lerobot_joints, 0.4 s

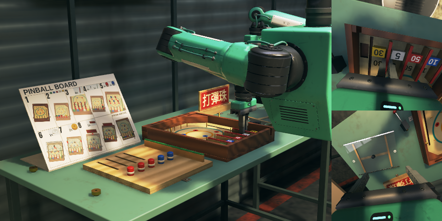R joints 95 71 -78 94 -88 106 -140, 557 -506 248, 0 0 -100, 29 96 0, 110. L joints 98 -10 -112 95 96 -66 101, 409 -175 28, 0 0 -100, 2 100 0, 7. Torso joints 604. Base. Camera -506 1270 519, 66 -72 -23, -74 -67 -2
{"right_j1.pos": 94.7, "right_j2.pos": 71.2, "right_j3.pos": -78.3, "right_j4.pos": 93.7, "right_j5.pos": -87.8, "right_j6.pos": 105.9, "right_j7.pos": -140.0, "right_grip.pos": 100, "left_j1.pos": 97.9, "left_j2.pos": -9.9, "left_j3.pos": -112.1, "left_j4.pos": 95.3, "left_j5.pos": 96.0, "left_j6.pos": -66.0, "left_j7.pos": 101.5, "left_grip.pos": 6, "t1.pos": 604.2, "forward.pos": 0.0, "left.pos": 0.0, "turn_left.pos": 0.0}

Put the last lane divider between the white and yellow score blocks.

{"right_j1.pos": 94.3, "right_j2.pos": 71.4, "right_j3.pos": -78.3, "right_j4.pos": 94.7, "right_j5.pos": -87.6, "right_j6.pos": 105.4, "right_j7.pos": -137.7, "right_grip.pos": 100, "left_j1.pos": 97.8, "left_j2.pos": -9.8, "left_j3.pos": -112.2, "left_j4.pos": 95.3, "left_j5.pos": 95.8, "left_j6.pos": -65.9, "left_j7.pos": 101.4, "left_grip.pos": 16, "t1.pos": 604.1, "forward.pos": 0.0, "left.pos": 0.0, "turn_left.pos": 0.0}
